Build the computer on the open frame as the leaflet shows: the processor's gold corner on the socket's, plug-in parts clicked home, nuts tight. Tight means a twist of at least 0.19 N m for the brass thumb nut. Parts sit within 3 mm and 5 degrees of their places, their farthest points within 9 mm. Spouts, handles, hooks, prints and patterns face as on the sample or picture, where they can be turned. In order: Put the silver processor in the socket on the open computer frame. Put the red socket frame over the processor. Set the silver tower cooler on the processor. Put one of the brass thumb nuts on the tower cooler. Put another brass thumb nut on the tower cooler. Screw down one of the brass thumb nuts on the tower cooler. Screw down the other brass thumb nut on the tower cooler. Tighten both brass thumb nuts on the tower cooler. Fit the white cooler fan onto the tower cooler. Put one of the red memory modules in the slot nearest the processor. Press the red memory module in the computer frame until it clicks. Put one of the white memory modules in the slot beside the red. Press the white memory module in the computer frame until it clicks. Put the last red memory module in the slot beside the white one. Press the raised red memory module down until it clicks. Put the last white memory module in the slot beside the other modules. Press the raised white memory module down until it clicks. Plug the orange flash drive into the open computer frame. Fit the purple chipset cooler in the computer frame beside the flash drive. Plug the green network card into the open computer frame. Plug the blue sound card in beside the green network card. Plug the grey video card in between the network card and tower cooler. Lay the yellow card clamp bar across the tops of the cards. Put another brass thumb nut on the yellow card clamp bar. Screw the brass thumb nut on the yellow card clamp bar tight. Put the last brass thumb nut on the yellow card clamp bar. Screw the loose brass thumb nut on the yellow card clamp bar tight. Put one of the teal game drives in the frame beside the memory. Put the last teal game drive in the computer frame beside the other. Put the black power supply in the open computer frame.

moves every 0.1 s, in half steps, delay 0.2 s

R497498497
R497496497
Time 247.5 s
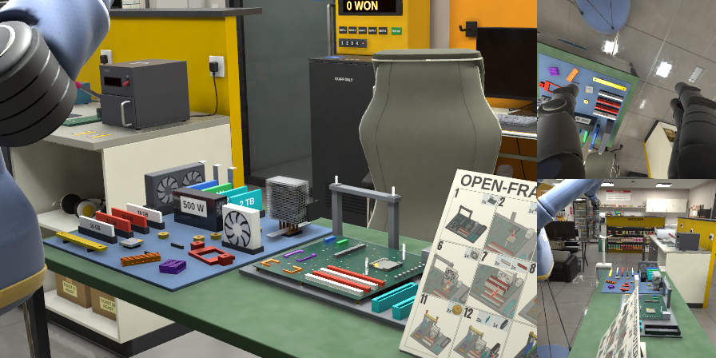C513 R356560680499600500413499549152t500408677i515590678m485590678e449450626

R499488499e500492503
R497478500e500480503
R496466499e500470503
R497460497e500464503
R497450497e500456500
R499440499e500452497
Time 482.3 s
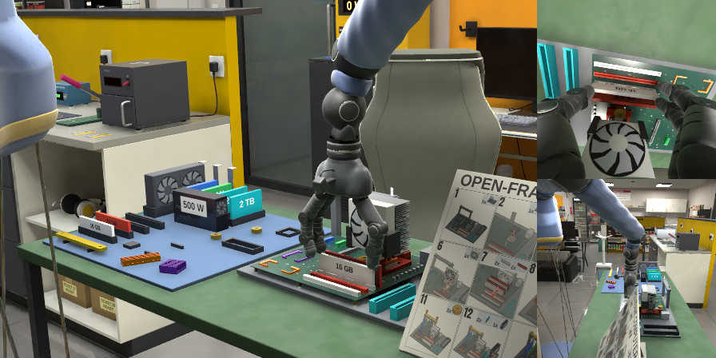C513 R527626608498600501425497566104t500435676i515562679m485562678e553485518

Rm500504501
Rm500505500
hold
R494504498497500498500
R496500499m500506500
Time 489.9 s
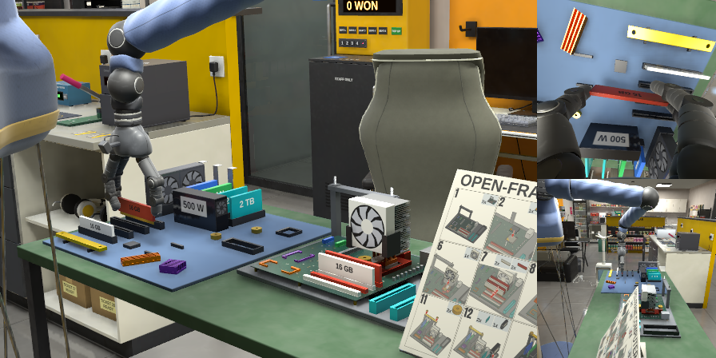C513 R422622692500600502424499565110t500432677i515548680m485580677e515493650

R580484418t500504500i500511499m500484502
R579484419t500504500i500508499m500486502
R580486418t500504500i500505499m500489502
R580488418t500504501i500504500m500490502e569484392
R582488419498502499500t500504501i500503500m500491502e562484389
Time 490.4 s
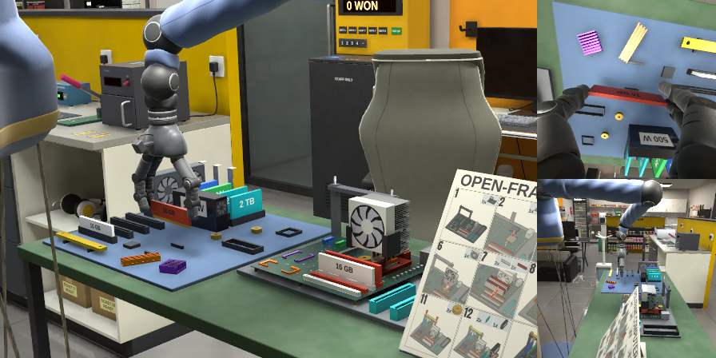C513 R444618670500600500424500565121t500427676i515564679m485577677e535490626

R580490422t500504501e557486385
R581494420m500493502e556492373
R583494424498500499500t500507501i500499500m500489502e549494370
R587496425t500510501i500496500m500486502e541492366
R589496426497502500500t500514501i500493500m500483502e536488360
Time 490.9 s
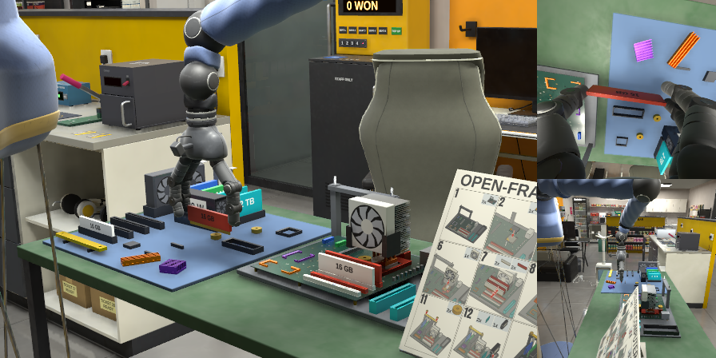C513 R464617651500600500425500566123t500426676i515567679m485576677e548486602

R586492427t500516501i500492500m500481502
R588492428t500513501i500497500m500485502
R588492428t500509501i500502500m500487502
R589492429t500506501i500505500m500488502
R591494428t500505501i500505500m500489502
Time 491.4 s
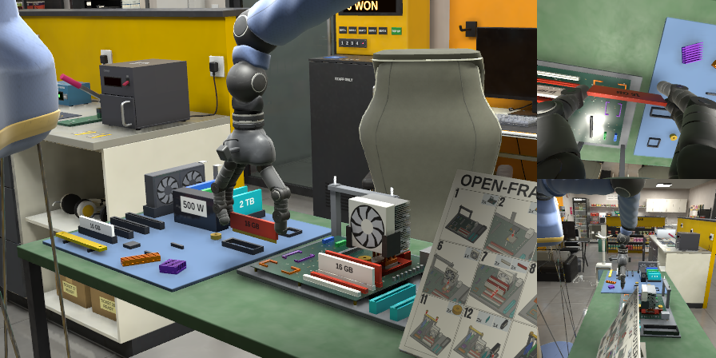C513 R487616632499600499425500566118t500428676i515560679m485577677e557484565

R588498428t500505501i500504500m500490502
R585504431t500504501i500503500m500491502
R580512435i500503500
R570520442m500492501
R550530460t500506501i500500499m500490502
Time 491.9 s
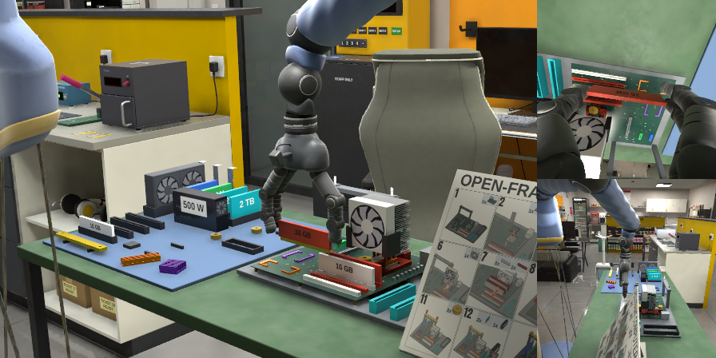C513 R514616612499600499425500566123t500426676i515566679m485576677e555484523

R528534476500500497500t500509501i500497500m500487502
R511522488t500514501i500493500m500484502
R501506496t500515502
Rt500512502i500497501m500486502
Rt500508501i500502500m500488502
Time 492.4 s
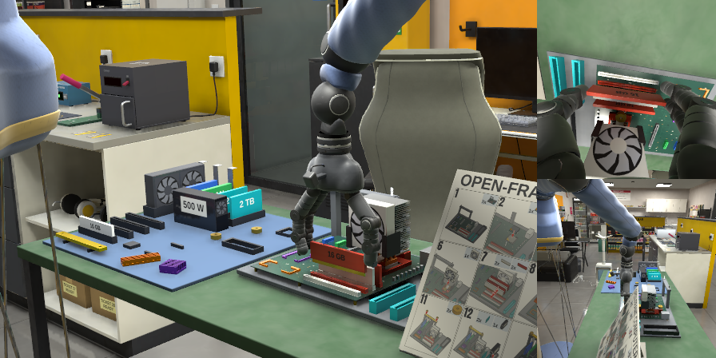C513 R524623604500600498425501566120t500427676i515563679m485576677e553484517

Rt500506501i500504500m500489502
Rt500505501i500504500m500490502
R496502502496500495500t500504500i500504499m500491501
R493508502492500487500i500503499m500492501
R490512503492500487500t500504500i500503499e512500558
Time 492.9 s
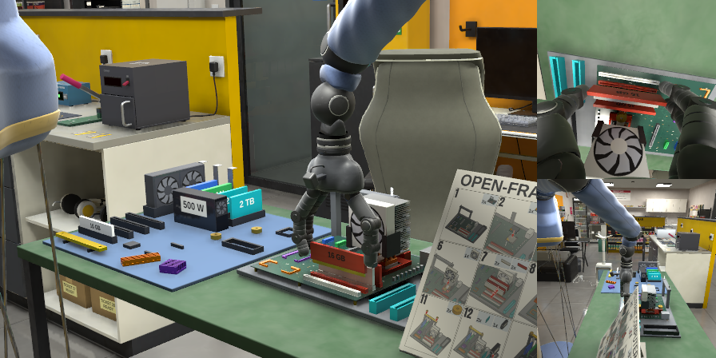C513 R524623603501600498425502567122t500426676i515565679m485577677e554484518

R492510501e507496535
R497504500t500504501m500493501e500498510
R498504496498500499500e499506504
R498504499
R497506500t500506501i500499501m500492502
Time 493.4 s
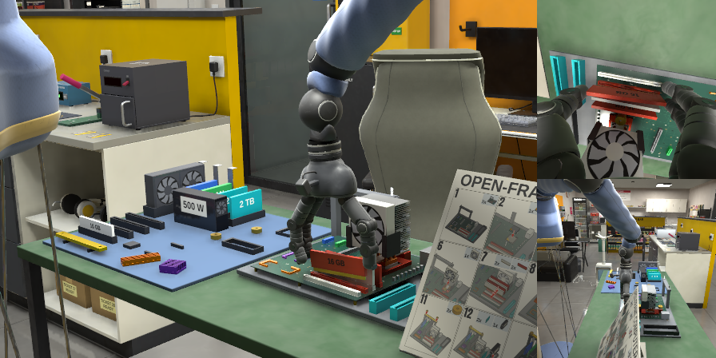C513 R523626604507600494426510566124t500425676i515568678m485576677e555484526

R498502503t500507501i500498501m500490502
R496502502t500509501i500497501m500489502
R494502501498500499500t500512501i500495500m500486502
R494502501497500498500t500516501i500493500m500483502
Rt500514501
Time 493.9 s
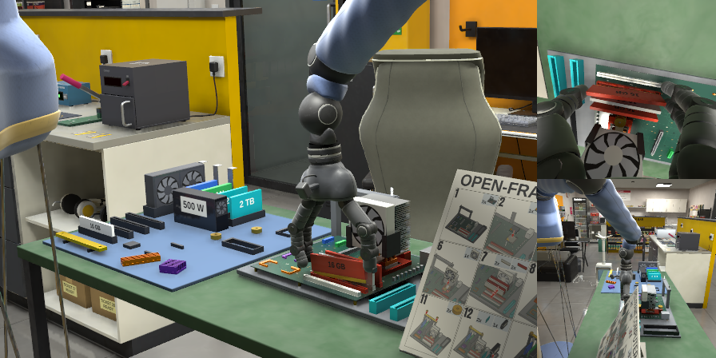C513 R523628605508599493426510566123t500426676i515566679m485576677e556485528

Rt500511501i500499500m500486502
R497498498t500508501i500503500m500488502
Rt500506501i500505500m500489502
Rt500505501i500505500m500490502
Rt500503501i500501500m500495501
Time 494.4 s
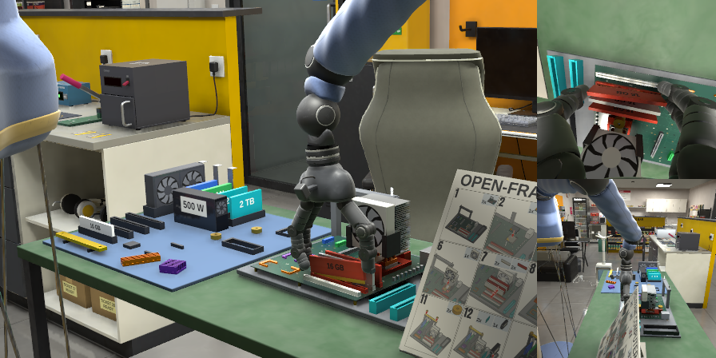C513 R523628605509599492426512566120t500427676i515562679m485577677e556485531

Rt500501500i500497500m500499500
Rt500499500i500498500m500502500
Rt500498500i500501500m500503500
Rt500497500i500503500m500504500
Rt500493500i500512500m500506500
Ri500515500m500504501
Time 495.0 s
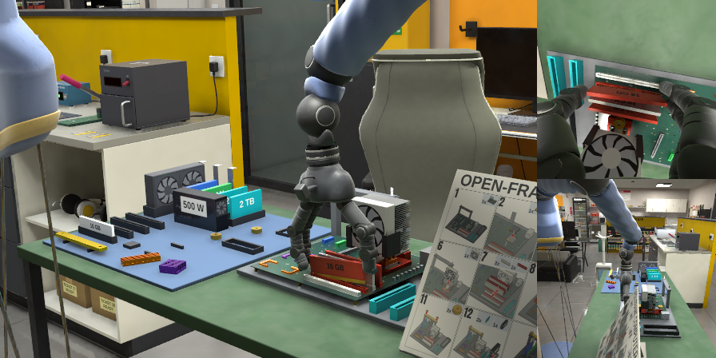C513 R523629605509599492426512566125t500424676i515564679m485580677e556485531

Ri500513499m500499501
Rt500499501
Rm500497501
hold
hold
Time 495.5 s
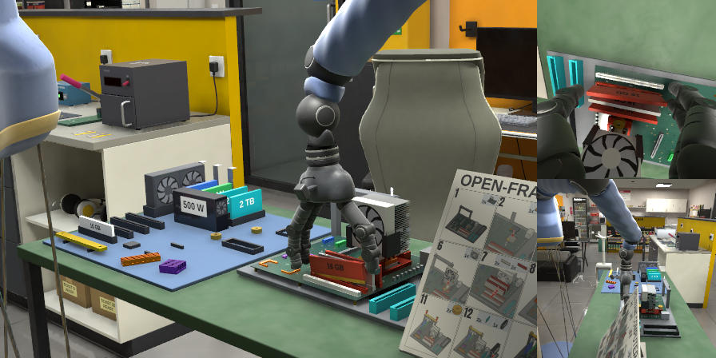C513 R523629605509599492426512566140t500418677i515580678m485581678e556485531

R497494500m500499500
R497490500
R496484499
R496478499
R494472501
R494466501
R494470501
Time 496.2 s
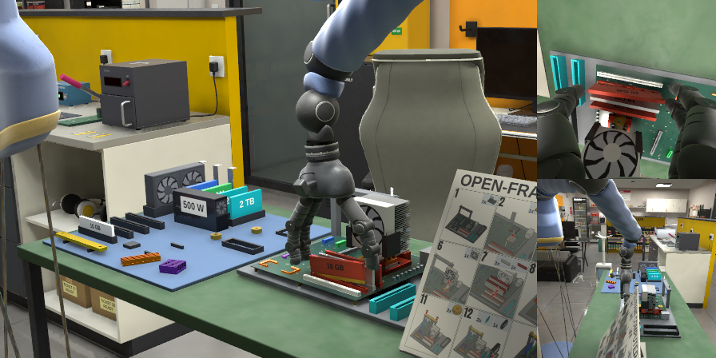C513 R522625605509599492426512566140t500418677i515580678m485580678e556485529

hold
hold
R498498499
Rt500508500i500492500m500492500
Rt500512500i500488500m500488500
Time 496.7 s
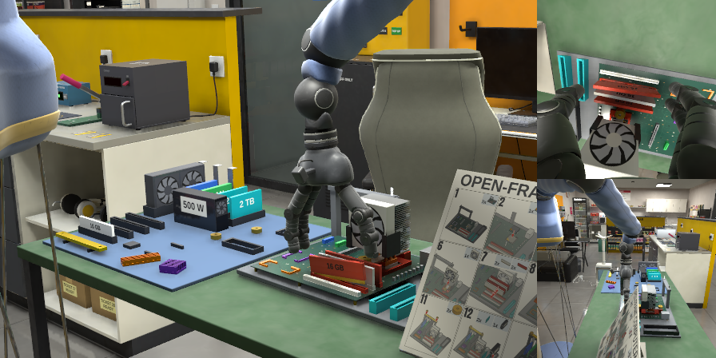C513 R522621605509599492426512566140t500418677i515580678m485580678e556484528

Ri500488500m500488500
Rt500507500i500490500m500490500
Rt500504500i500495500m500495500
Rt500505500i500496500m500496500
Rt500498500i500497500m500497500
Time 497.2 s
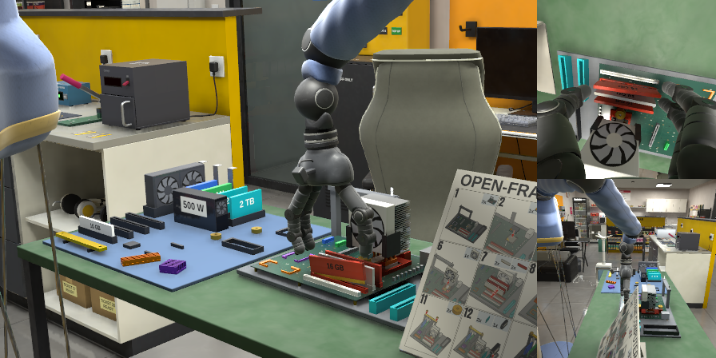C513 R522621605509599492426512566114t500430677i515567678m485567678e556484528

Rt500510501i500487500m500487500
Rt500503500i500499500m500499500
Rt500513499i500493500m500493500
Rt500498499i500506500m500506500
hold
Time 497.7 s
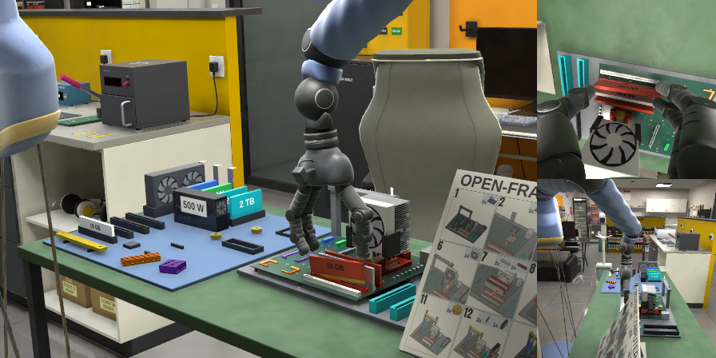C513 R522621605509599492426512566098t500438677i515558678m485558678e556484528

hold
hold
R496502499
R493506500502500501500
R494508498
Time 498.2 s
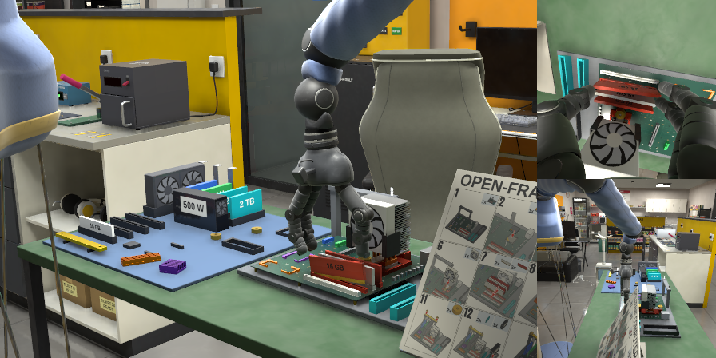C513 R522621605509599492426512566104t500436677i515563678m485563678e556484528

R495508496
R497508498502500501500
R500508497505500504500
R502510494506500505500
R503512492508500506500
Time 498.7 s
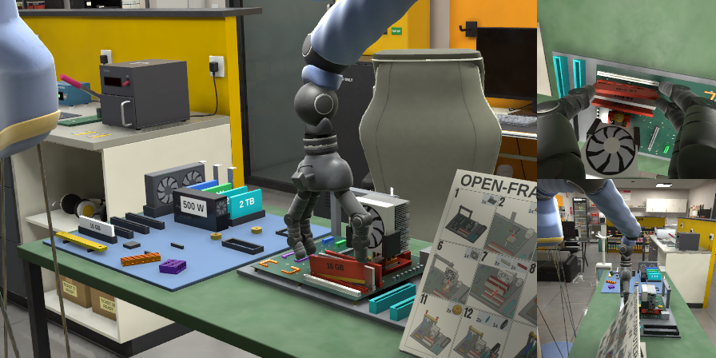C513 R522624605507600493426510566104t500436677i515563678m485562678e555484526

R503514492508500509500
R502516494508500509500
R501518496
R500520497m500502501
R500524497
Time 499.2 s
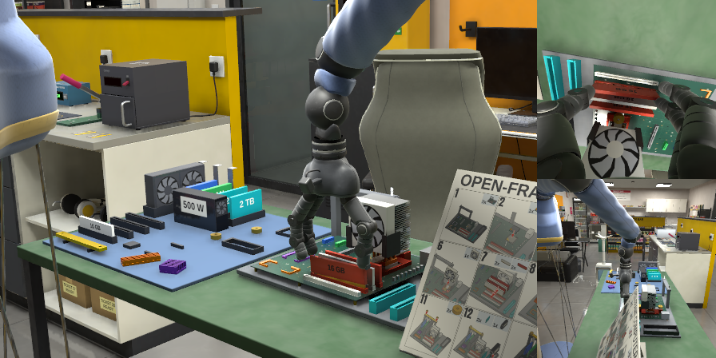C513 R522625604502600500425502566104t500435676i515563678m485562678e554484518

R498528496
Rm500504502
Rt500502501
R498518499t500503501
R498512499m500505502
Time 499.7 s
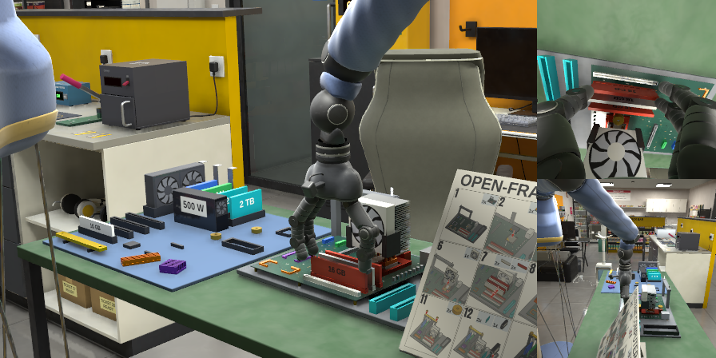C513 R523626604500600503425498566105t500434676i515563678m485561677e553484514

R498508499m500505502
R497504498
R496504499t500502501m500505502
hold
hold
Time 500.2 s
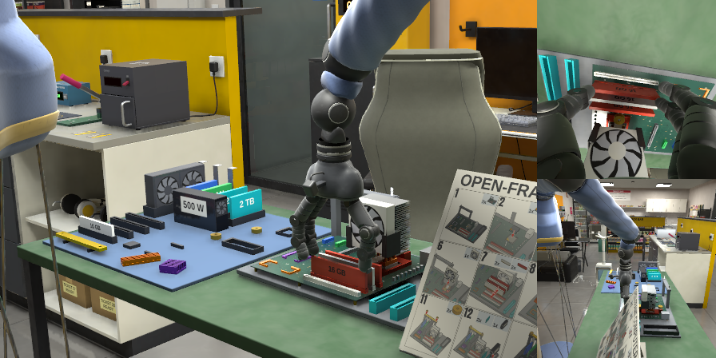C513 R523626604500600503425498566104t500436677i515563678m485562678e553484514

Rm500506500
R496506499
R496500499t500501500
R494492501t500501499m500507499
R484478508m500502499
R469466519t500500499m500497499
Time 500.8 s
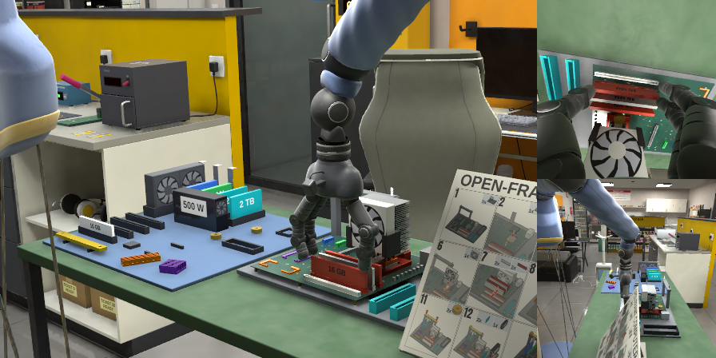C513 R523625604500600502425499567105t500436677i515563678m485566679e553484515

R442474539t500499500
R420488558t500494500i500505500m500502500e520500597
R407498568t500485500i500514500m500512500e518502627
R407500573t500483500i500518500m500517500e514502632
R405500569t500487500e507504632
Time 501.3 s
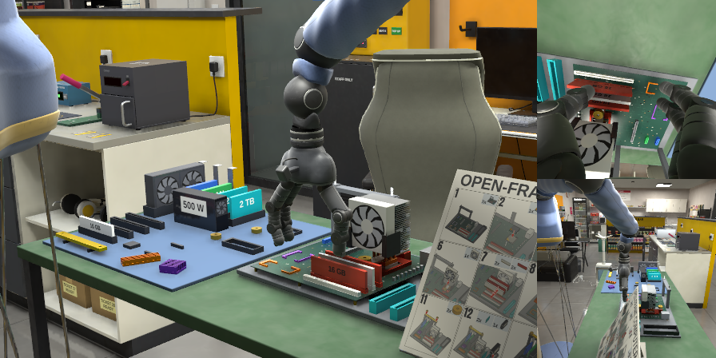C513 R510621614501600501425500566110t500433677i515565678m485566678e555484527

R406500567t500493500
R406500567
R404500566499498502500
R405500569e477510637
R405500572e473508631
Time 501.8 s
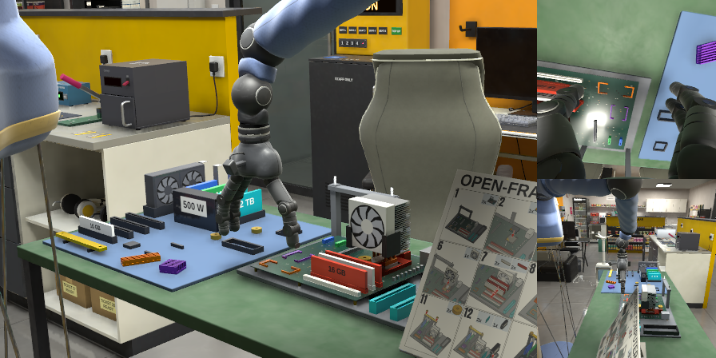C513 R486622633501600500425501567142t500417677i515581678m485581678e557486565

R406500570e466512624
R406500567e460514619
R406500567502498501500e452512616
R407500568e447514610
R406500570e442516606
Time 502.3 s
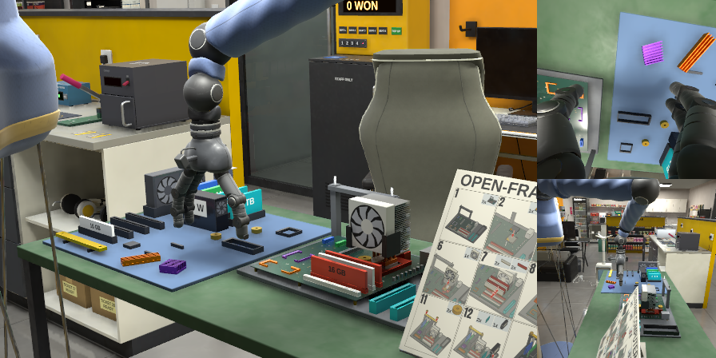C513 R462622651501600500425501566142t500416677i515581678m485582678e547489603

R405500569e436514604
R405502569e432514599
R406502570e430516592
R407502568500498500500e429514587
R409502567e425514581
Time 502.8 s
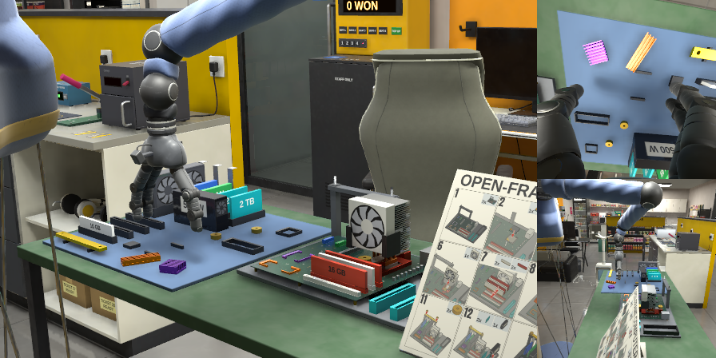C513 R435623672500600500424500565142t500416677i515581678m485582678e526493638

R406502570e423512578
R406502567
R406502567
R409502567
R414502563e423510555
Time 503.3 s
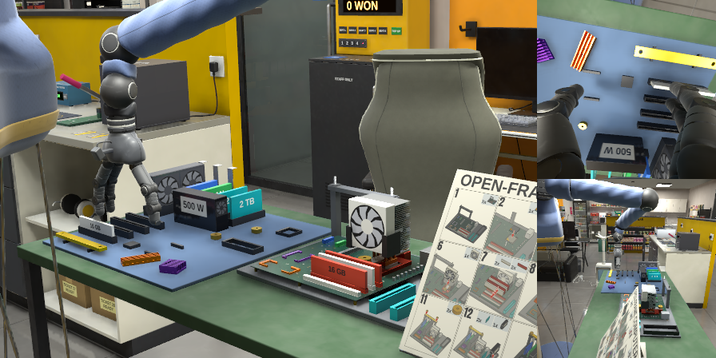C513 R411625691500600499424501565142t500416677i515581678m485582678e503497660

R423502558e428508547
R436502547e441506536
R451502533
R473500517
R489500505502498501500
